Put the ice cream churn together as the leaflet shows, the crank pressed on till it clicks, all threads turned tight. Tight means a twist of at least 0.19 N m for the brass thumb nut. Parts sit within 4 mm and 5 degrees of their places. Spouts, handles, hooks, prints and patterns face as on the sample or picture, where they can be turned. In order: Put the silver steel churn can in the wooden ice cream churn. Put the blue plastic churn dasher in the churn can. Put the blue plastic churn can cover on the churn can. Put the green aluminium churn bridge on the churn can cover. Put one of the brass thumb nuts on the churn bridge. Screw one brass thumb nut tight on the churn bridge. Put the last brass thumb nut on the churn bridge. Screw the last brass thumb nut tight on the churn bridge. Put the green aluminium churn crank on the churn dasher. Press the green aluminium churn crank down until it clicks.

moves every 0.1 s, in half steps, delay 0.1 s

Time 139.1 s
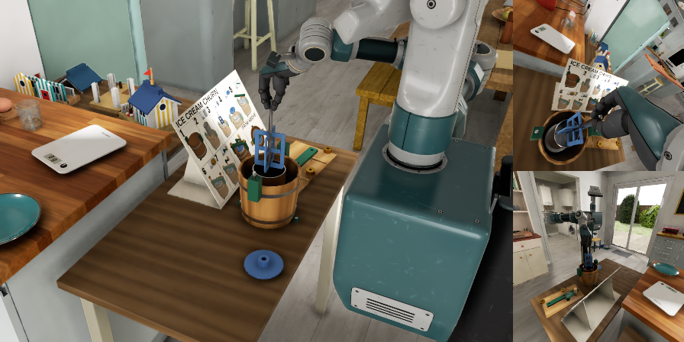C535 R512640525497600504438495578000t514540624i524553625m506556625r490543556l478541551e611601492

R500510497
R502510496
R502508496
R502508496
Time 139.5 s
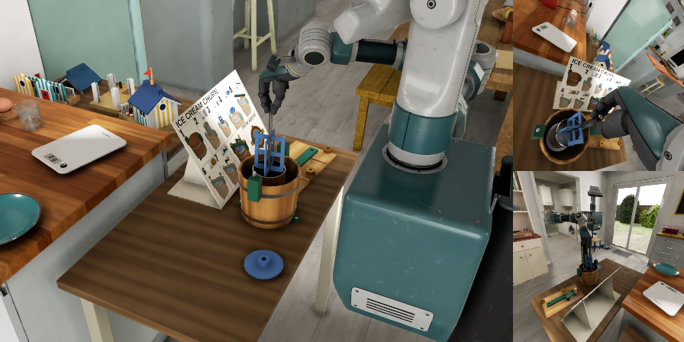C535 R512642525497600503437496578000t514540624i524553625m506556625r490543556l478541551e611601492

R500510497t499510497m500491495
R500496497
R500492497
hold
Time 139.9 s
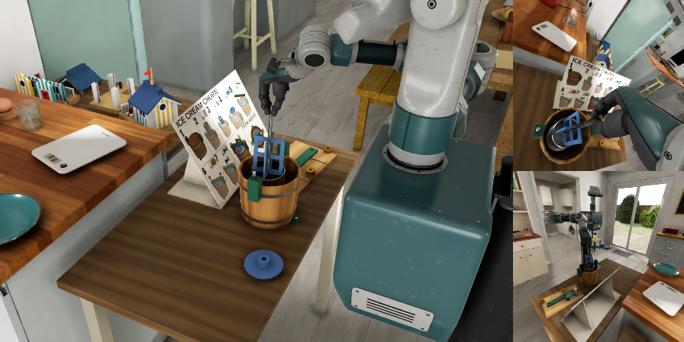C535 R512642525497600503437496578000t514540624i524552625m506556625r490543556l478541551e611601492

hold
hold
hold
R499494496
R500490494
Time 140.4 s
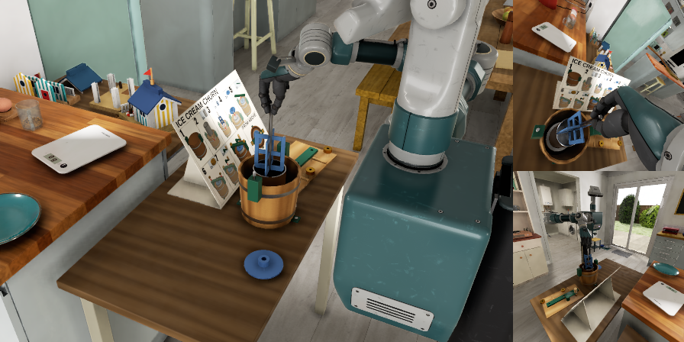C535 R512642525497600503437496578000t514540624i524552625m506556625r490543556l478541551e611601492

R500486497t500511496i499499500
R500486497
R500490497
hold
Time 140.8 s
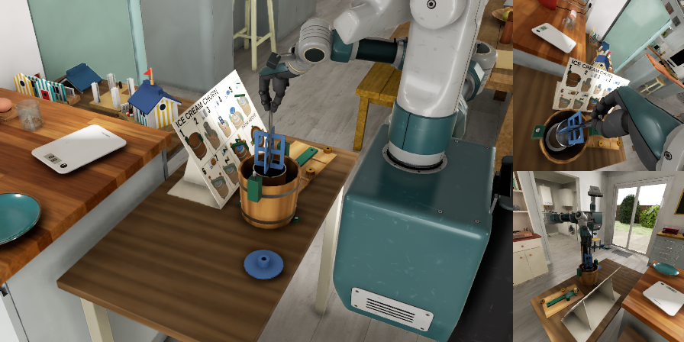C535 R512640525497600503437496578000t515540624i523553625m506556625r490543556l478541551e611601492

hold
hold
hold
hold
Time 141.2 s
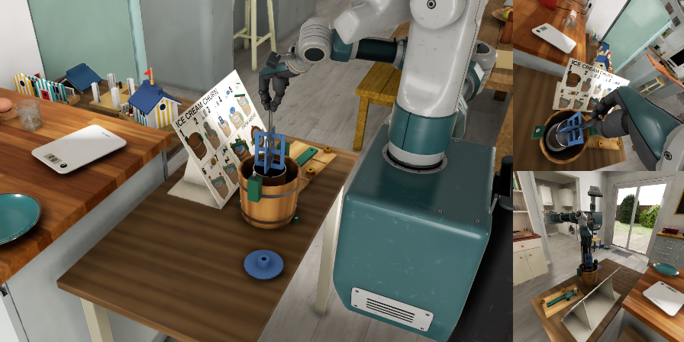C535 R512640525497600503437496578000t515540624i523553625m506556625r490543556l478541551e611601492

hold
hold
R502498496503504500500
R502500496504508499500
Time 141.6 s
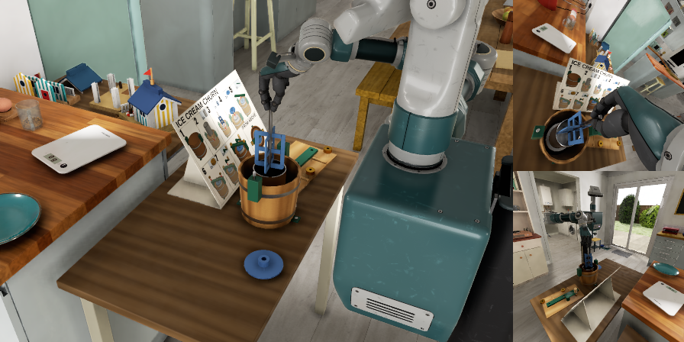C535 R512640525497600503437496578000t515540624i523553625m506556625r490543556l478541551e611601492

R502504496504510499500
R500506497503508500500
R500508497
R502508496501502499500
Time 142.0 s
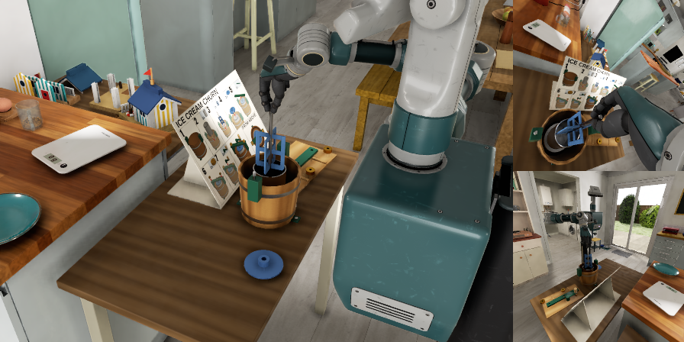C535 R512641525497600506442494581000t515540624i523553625m506556625r490543556l478541551e610601493

R503508497
R500508497
R500508497
R502506496
